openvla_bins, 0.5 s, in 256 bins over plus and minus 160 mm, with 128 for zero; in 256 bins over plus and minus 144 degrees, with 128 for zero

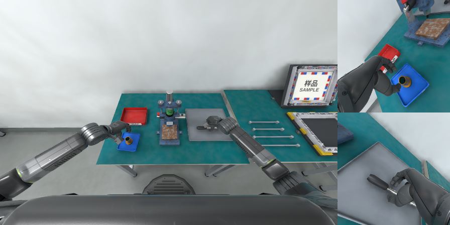R 282 101 782, 0 61 79, 0 -79 61, 30, tips 15 24 124, 23 69 125, 6 69 126, -10 41 66, -21 39 59. L -258 133 668, 0 61 79, -34 74 -57, 40, tips 15 -19 124, 23 -74 125, 6 -74 125, -10 -40 66, -21 -39 60. Base. Head 0 52. Camera 1443, 0 -61 -79

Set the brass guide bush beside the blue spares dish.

128 108 102 128 128 128 79 128 128 128 128 128 128 128 128 128 128 127 128 128 128 128 129 134 126 128 128 128 107 128 128 128 128 128 128 128 128 128 128 128 128 128 128 128 128 128 128 128 128
